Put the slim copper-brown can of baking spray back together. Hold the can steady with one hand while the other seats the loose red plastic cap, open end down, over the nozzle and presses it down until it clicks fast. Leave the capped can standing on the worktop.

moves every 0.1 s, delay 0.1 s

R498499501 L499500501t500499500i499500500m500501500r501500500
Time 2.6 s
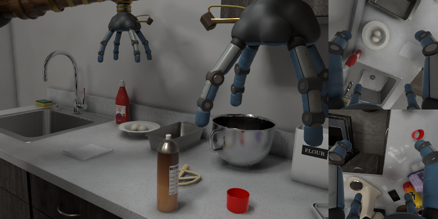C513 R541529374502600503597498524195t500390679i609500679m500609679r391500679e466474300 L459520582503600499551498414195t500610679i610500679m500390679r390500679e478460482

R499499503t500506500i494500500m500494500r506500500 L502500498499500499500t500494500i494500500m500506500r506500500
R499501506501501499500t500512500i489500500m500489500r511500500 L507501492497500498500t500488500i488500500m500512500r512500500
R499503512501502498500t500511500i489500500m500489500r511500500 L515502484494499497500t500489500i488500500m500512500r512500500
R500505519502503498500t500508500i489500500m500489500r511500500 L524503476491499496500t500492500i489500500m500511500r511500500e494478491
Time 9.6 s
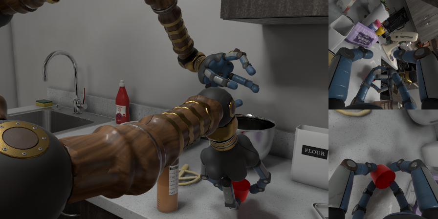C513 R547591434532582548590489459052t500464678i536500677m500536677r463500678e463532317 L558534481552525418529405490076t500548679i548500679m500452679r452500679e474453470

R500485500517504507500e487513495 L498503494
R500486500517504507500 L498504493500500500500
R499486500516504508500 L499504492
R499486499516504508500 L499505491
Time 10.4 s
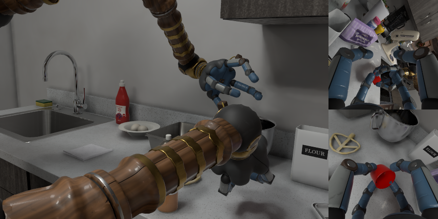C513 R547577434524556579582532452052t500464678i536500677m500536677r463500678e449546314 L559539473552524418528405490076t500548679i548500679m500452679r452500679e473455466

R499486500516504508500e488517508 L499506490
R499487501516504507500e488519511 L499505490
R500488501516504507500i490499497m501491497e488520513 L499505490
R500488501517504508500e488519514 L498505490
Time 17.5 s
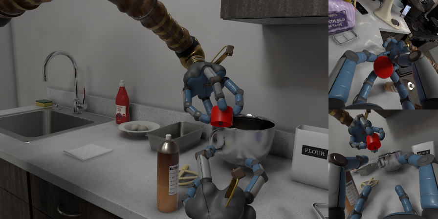C513 R532575416522481596554584504105t500437679i562500679m500562679r438500679e412582341 L535546447525558422489422439048t500534679i536499678m500466678r462500678e456464428

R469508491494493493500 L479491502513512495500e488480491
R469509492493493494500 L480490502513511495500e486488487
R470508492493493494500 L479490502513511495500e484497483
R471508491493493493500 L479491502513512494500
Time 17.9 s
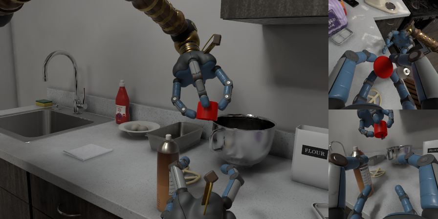C513 R519579412512489599561579501105t500437679i562500679m500562679r438500679e406584342 L526543448518570431471437428048t500534679i536499678m500466678r462500678e450456422

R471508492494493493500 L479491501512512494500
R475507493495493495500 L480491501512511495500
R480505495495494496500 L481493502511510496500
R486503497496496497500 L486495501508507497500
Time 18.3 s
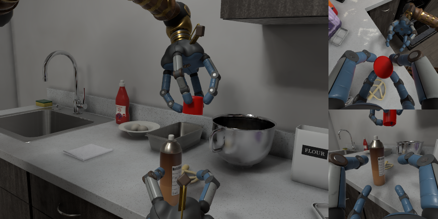C513 R507583408503496600568573500105t500437679i562500679m500562679r438500679e401585343 L517539449514581443453454424048t500534679i536499678m500466678r462500678e441457413

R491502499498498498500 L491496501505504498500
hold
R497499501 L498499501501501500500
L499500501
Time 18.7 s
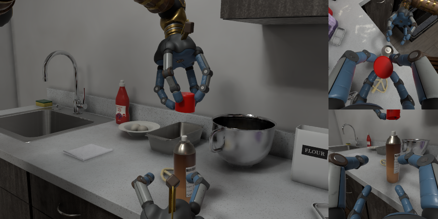C513 R503585406500500600571571500105t500437679i562500679m500562679r438500679e399585343 L513538449513585449446463424048t500534679i536499678m500466678r462500678e436458408

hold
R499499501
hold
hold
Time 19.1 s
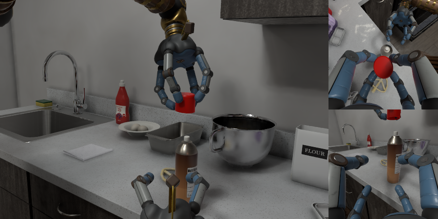C513 R503585406500500600571571500105t500437679i562500679m500562679r438500679e399585343 L513538449513585449446463424048t500534679i536499678m500466678r462500678e436458408

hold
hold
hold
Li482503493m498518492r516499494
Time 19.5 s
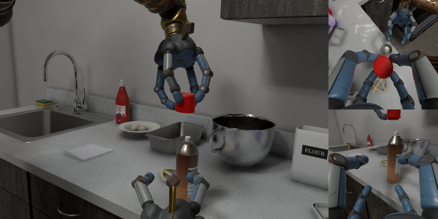C513 R503585406500500600571571500105t500437679i562500679m500562679r438500679e399585343 L513538449513585449446463424048t500534679i536499678m500466678r462500678e436458408

hold
R501499504
R507499509500501500500
R513499516500502500500
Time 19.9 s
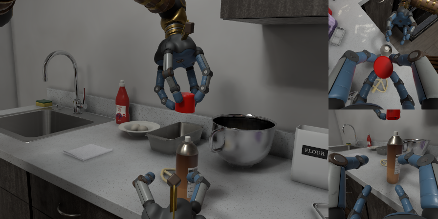C513 R504585407500500600571571500105t500437679i562500679m500562679r438500679e399585343 L513538449513585449446463424048t500534679i536499678m500466678r462499678e436458408

R519500524499503500500e514496495
R519500529499504500500e514496498
R513500530e510499504
R506499528500502499500e506501507
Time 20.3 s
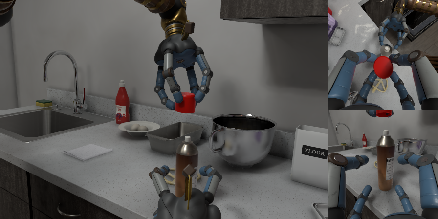C513 R512585418503500600570571497105t500437679i562500679m500562679r438500679e405584342 L513538449513585449446463424048t500534679i536499678m500466678r462499678e436458408

R502499527e503501507
R500499522e502501506
R499499515500501500500e502501504
R499499508e501500502
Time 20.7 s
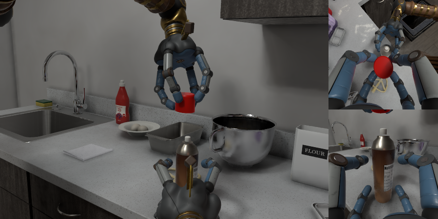C513 R514585428504500600571570497105t500437679i562500679m500562679r438500679e407584344 L513538449513585449446463424048t500534679i536499678m500466678r462499678e436458408

Re501499500
hold
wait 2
R498499503t500505500i495500500m500495500r505500500
R498499504500501500500t500511500i489500500m500489500r510500500
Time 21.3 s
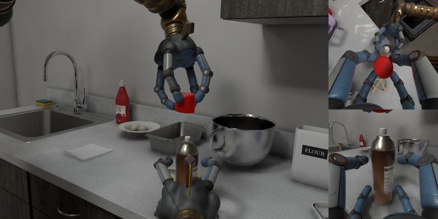C513 R514585429505500600571571496105t500437679i562500679m500562679r438500679e407584345 L513538449513585449446463424048t500534679i536499678m500466678r462499678e436458408

Rt500512500i488500500m500488500r512500500
Rt500507500i494500500m500493500r507500500
R499499500500500500500t500504499i494500499m500494499r505500499
Rt500507498i489500497m500490497r510500498
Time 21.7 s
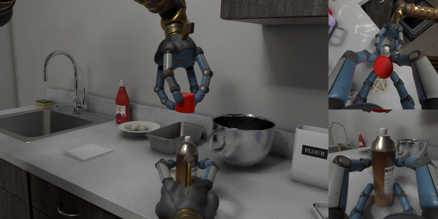C513 R514585430506500600571571496083t500449679i552500679m500552679r448500679e406585346 L513538449513585449446463424048t500534679i536499678m500466678r462499678e436458408

Rt500511497i483500495m500485495r515500496
Ri486500496
Ri488498496m498489497 L498499500
Rr510502497 L499501494
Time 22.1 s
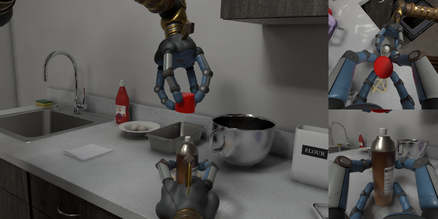C513 R514585430506500600571571496075t500452678i547502678m502547677r453499678e406585346 L513538449513585449446463424048t500534679i536499678m500466678r462499678e436458408

Ri489496497m497490498r510503497 L500503487e494500495
L500506476500499499500e487500490
L500508468500498499500e482504486
Ri489495497m496490497r510504497 L499513470e484508487
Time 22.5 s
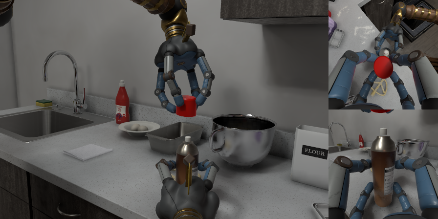C513 R514585430506500600571571496075t500452678i547502678m502547678r453498678e406585346 L513540443513585449446463424048t500534679i536499678m500466678r462499678e432458406

L499517477501499500500
Ri489494496m495490497 L500520488
L500520497
L499519501
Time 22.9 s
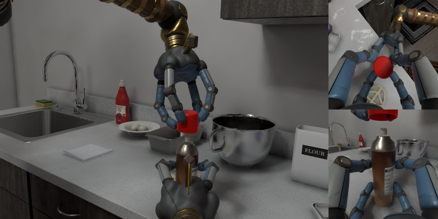C513 R514585430506500600571571496075t500452678i547501678m502547678r453499678e406585346 L514547432514586451448464423048t500534679i536499678m500466678r462499678e427462401

Ri489493497r510505497 L498518501
L498517501
L498515501e503508501
L499513501e504506502
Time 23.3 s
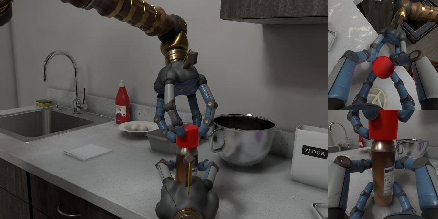C513 R514585430506500600571571496075t500452678i547501678m502547678r453499678e406585346 L514556432514586450448464423050t500535679i536499678m500465678r461500679e428468401

Rt500509497i489492496m494490497r510506497 L499510501
L498511501
L498511500i480499492m499518493r518499493
L498507499
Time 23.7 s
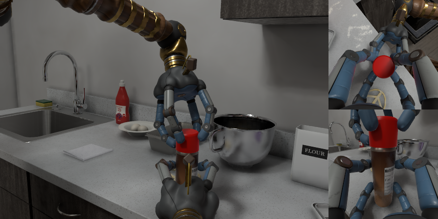C513 R514585430506500600571571496075t500452678i547501678m502547678r453499678e406585346 L514558432515585450448464423052t500538679i537501679m501466677r462501678e429469401

L498502499
L498498499
Ri489491496m493491497r511507496 L498495499
L498494499499500500500
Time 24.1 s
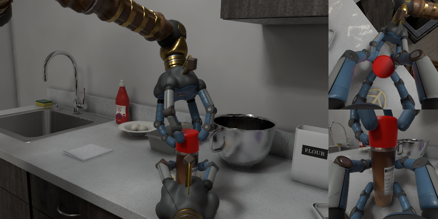C513 R514585430506500600570571496075t500452678i547501678m502546678r453499678e406585346 L514558432515586451448464422054t500538679i537500679m501464678r462501678e428469401

Li480501492m499520492r519501492
hold
hold
Rm491492498r510508497 L499499501t500488496i485501494m500516494r515501494
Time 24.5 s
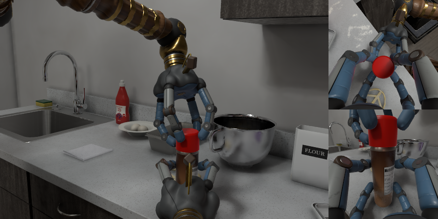C513 R514585430506500600570571496075t500451678i547500678m502546677r453498677e406585346 L514557432515586451448465422054t500537679i537499679m501463679r462500679e427468400

Rt500507498i492496498m496494499r508504498 L499500501t500496498i495500498m500506498r505500498
Rt500502499i497498499m498498499r503502499 L499500501t500501500i501500500m500499500r499500500
Rt500499500i501500500m500500499r499500500 Li501500500m500499500r499500500
Rt500498500i501499500m500501500 Lt500501500i501500500m500498500r498500500
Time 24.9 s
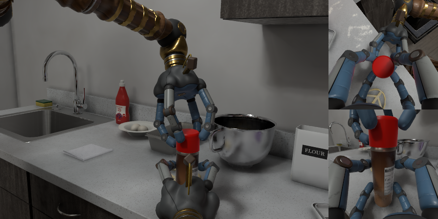C513 R514585430506500600570571496076t500451678i548501678m502547677r452498678e406585346 L514558432515586451448465422057t500539680i539499679m501462679r460500679e428469400

Rt500498500i502499500m500501500r498500500 Lt500502500i502500500m500498500r498500500
Rt500497500i503498500m499502500r498501500 Lt500506499i505500499m500495500r495500500
Rt500496500i505498500m499504500r496501500 Li505501499m499494500r495500500
Rm499505500 Li503501500r497500500
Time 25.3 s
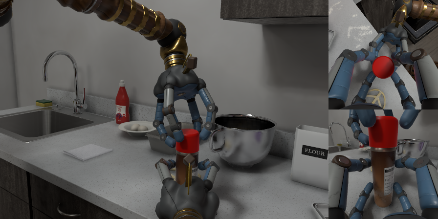C513 R514585430506500600571571496081t500448678i551500678m502549677r450498678e406585346 L514558432515585450448464423065t500543679i542499679m501458679r457500679e428468401

Ri502500500m500503500 Lt500501500m499498500r501500500
Ri502500500m499503500r498501500 Lr501500500
Rt500497500i504500500m499505501r495501501 L498498501t500503500i503500500m500498500r498500500
R498499495t500492500i509500500m499509501r490501501 L498491501i504500500m500497500r496500500
R498499488i508500501m499508501 L499481501
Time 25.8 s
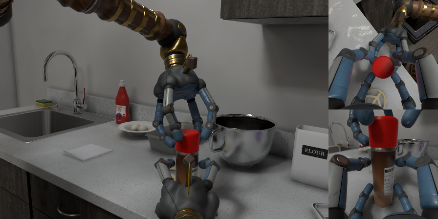C513 R514585430506500600571571496090t500445678i555500678m501554678r446499678e406585346 L514557432515585450448464423071t500546679i545500679m500455679r455500679e428468401

R497498478 L501471504e501483503
R497497469 L503465508e504479506
R497494462 L511465517e515484513
R496491459m500501500 L519471527e525488520
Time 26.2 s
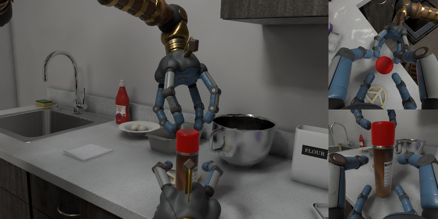C513 R513584420506500600571571496104t500438678i562500679m500562679r438500679e405585344 L515546433515585450448464423076t500548679i548500679m500452679r452500679e428461402

R496489460 L526479535
R497488464e502492479 L527485537
R498490473 L521489530
R497494483 L512493519
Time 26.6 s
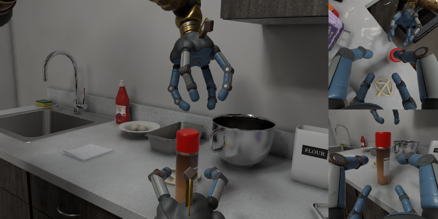C513 R513580402506500600571571495105t500437678i562500679m500562679r438500679e403582337 L526536447514586450448464423076t500548679i548500679m500452679r452500679e440458412

R497496492 L504496509
R498497498
hold
hold
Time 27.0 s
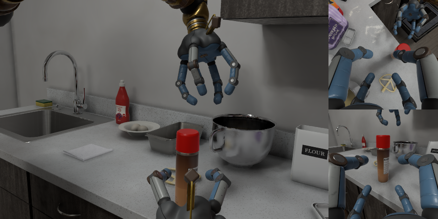C513 R512579397506500600571571496105t500437678i562500679m500562679r438500679e404581335 L529534452514585450448464423076t500548679i548500679m500452679r452500679e444457416

hold
hold
hold
L499499501
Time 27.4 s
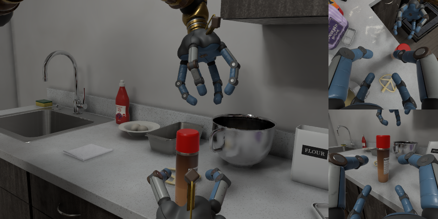C513 R512579398506500600571571496105t500437678i562500679m500562679r438500679e404581335 L529534452515585450448464423076t500548679i548500679m500452679r452500679e444457416

hold
hold
R499500501 L499500502
hold
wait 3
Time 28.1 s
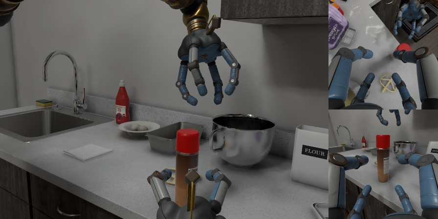C513 R512579398506500600571571496105t500437678i562500679m500562679r438500679e404581335 L529535452515585450448464423076t500548679i548500679m500452679r452500679e445458416

hold
hold
hold
hold
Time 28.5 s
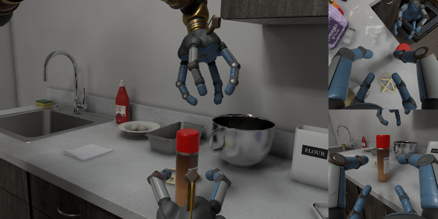C513 R512579398506500600571571496105t500437678i562500679m500562679r438500679e404581335 L529535452515585450448464423076t500548679i548500679m500452679r452500679e445458416

hold
hold
hold
hold
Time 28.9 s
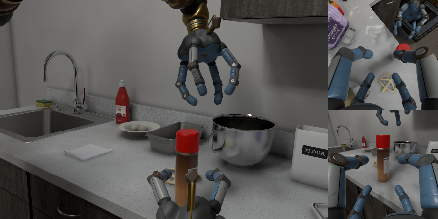C513 R512579398506500600571571496105t500437678i562500679m500562679r438500679e404581335 L529535452515585450448464423076t500548679i548500679m500452679r452500679e445458416

done
